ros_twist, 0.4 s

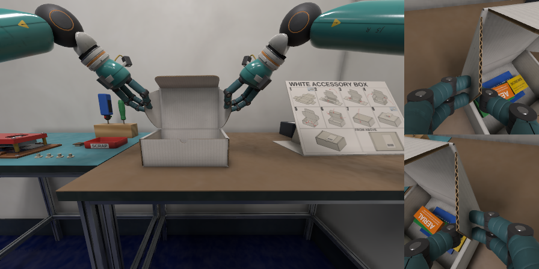R 639 -91 968, 53 48 -70, 51 -84 -19, 0, tips 0 -10 145, 12 4 145, -12 6 146. L 639 181 968, 52 -50 -69, -53 -83 20, 0, tips 0 6 146, 12 -7 146, -12 -9 145. Base. Head 0 12. Camera 189 0 968, 98 0 -21, 0 -100 0

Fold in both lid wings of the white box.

right_twist: {linear: {x: -0.016, y: 0.064, z: -0.003}, angular: {x: 0.31, y: 0.18, z: -0.84}}
right_gripper: {position: 0.000}
right_thumb: {thumb_x: 0.000, thumb_y: 0.003, thumb_z: -0.001}
right_index: {index_x: 0.000, index_y: 0.003, index_z: 0.001}
right_middle: {middle_x: 0.000, middle_y: 0.003, middle_z: -0.001}
left_twist: {linear: {x: -0.019, y: -0.062, z: -0.003}, angular: {x: -0.29, y: 0.20, z: 0.82}}
left_gripper: {position: 0.000}
left_thumb: {thumb_x: 0.000, thumb_y: 0.000, thumb_z: 0.000}
left_index: {index_x: 0.000, index_y: 0.000, index_z: 0.000}
left_middle: {middle_x: 0.000, middle_y: -0.004, middle_z: 0.002}
cmd_vel: {linear: {x: 0.000, y: 0.000}, angular: {z: 0.000}}
head: {pan: 0.00, tilt: 0.00}
